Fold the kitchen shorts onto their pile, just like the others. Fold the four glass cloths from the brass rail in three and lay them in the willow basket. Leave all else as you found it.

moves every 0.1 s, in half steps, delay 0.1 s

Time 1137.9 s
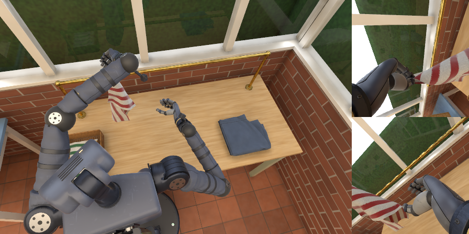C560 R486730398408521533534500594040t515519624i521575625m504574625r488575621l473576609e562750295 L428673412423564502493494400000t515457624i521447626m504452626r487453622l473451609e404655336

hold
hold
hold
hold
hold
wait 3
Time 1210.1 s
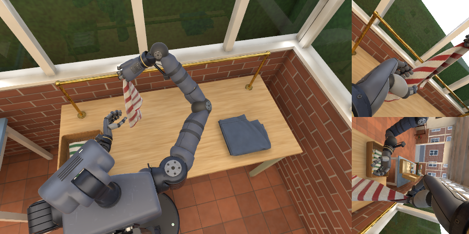C560 R447678405447571546434500425000t512540625i521547624m504550626r488547622l473549610e536694373 L437731383572508569569501428033t515477624i521429625m504429625r488428622l472426609e382772276

R500498502500512500500 L518502502502492496500e545508489
R498500500500508500500 L514502500502494496500e533506490
R498500500500506500500 L510502501502496498500
hold
hold
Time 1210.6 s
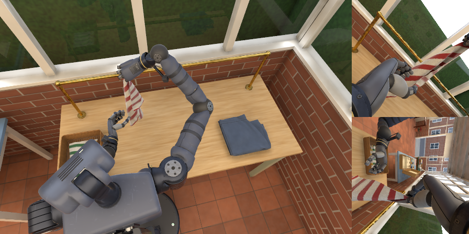C560 R447678405450571549430500429000t512540625i521547625m504550626r488547622l473549610e537693373 L440732384569506572572500431033t515477624i521429625m504429625r488428622l472426609e390773274

hold
hold
hold
hold
hold
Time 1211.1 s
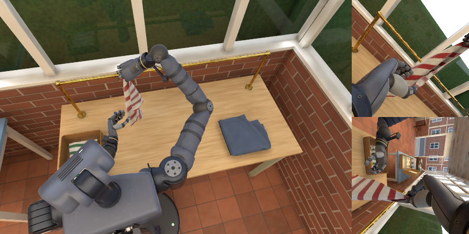C560 R447678405450571549430500429000t512540625i521547625m504550626r488547622l473549610e537693373 L440732384569506572572500431033t515477624i521429625m504429625r488428622l472426609e390773274

hold
hold
hold
hold
hold
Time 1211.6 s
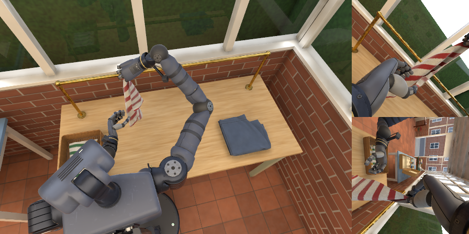C560 R447678405450571549430500429000t512540625i521547625m504550626r488547622l473549610e537693373 L440732384569506572572500431033t515477624i521429625m504429625r488428622l472426609e390773274

hold
hold
hold
hold
hold
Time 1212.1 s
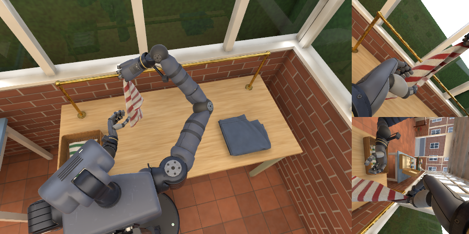C560 R447678405450571549430500429000t512540625i521547625m504550626r488547622l473549610e537693373 L440732384569506572572500431033t515477624i521429625m504429625r488428622l472426609e390773274

hold
hold
hold
hold
hold
hold
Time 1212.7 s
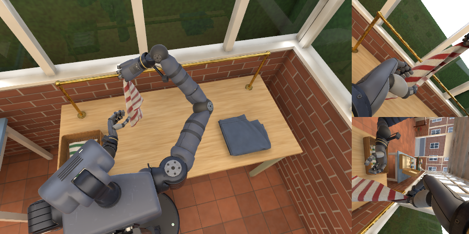C560 R447678405450571549430500429000t512540625i521547625m504550626r488547622l473549610e537693373 L440732384569506572572500431033t515477624i521429625m504429625r488428622l472426609e390773274

hold
hold
hold
hold
hold
hold
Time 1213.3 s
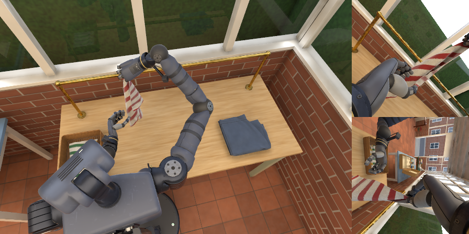C560 R447678405450571549430500429000t512540625i521547625m504550626r488547622l473549610e537693373 L440732384569506572572500431033t515477624i521429625m504429625r488428622l472426609e390773274

hold
hold
hold
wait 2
L504500503
L509500509
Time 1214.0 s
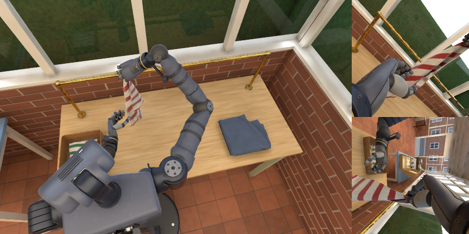C560 R447678405450571549430500429000t512540625i521547625m504550626r488547622l473549610e537693373 L441732384569506572572500431033t515477624i521429625m504429625r488428622l472426609e391773274

L516500516
L521500522
L525502525
L528502529e514494533
L530500531e499490542
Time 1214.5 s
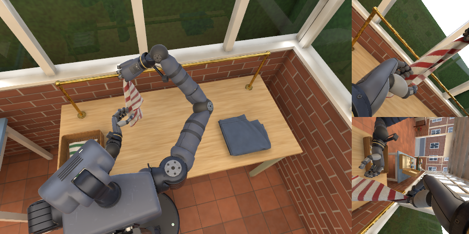C560 R447678405450571549430500429000t512540625i521547625m504550626r488547622l473549610e537693373 L447732391569506572572500431033t515477624i521429625m504429625r488428622l472426609e396773280

L530500531e493488545
L525502527e491488541
L523502521e489488540
L518500516e490488531
L511500511e493492523
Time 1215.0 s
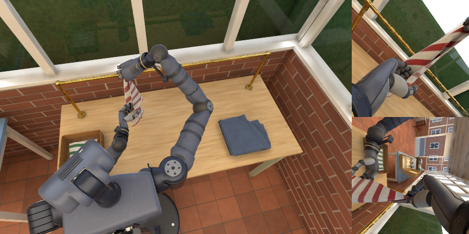C560 R447678405450571549430500429000t512540625i521547625m504550626r488547622l473549610e537693373 L453732397569506572572500431033t515477624i521429625m504429625r488428622l472426609e394769291

L507500505e495496513
L500500502e498498504
Le498498500
hold
hold
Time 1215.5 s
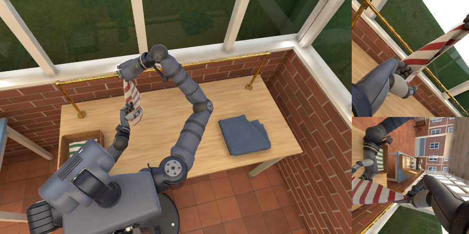C560 R447678405450571549430500429000t512540625i521547625m504550626r488547622l473549610e537693373 L454732398569506572572500431033t515477624i521429625m504429625r488428622l472426609e393769292

hold
hold
hold
hold
hold
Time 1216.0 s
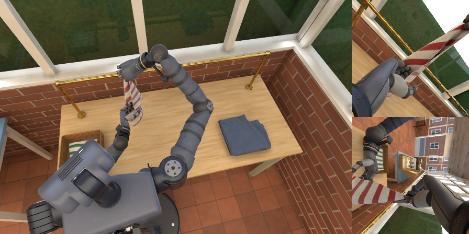C560 R447678405450571549430500429000t512540625i521547625m504550626r488547622l473549610e537693373 L454732398569506572572500431033t515477624i521429625m504429625r488428622l472426609e393769292

hold
hold
hold
hold
hold
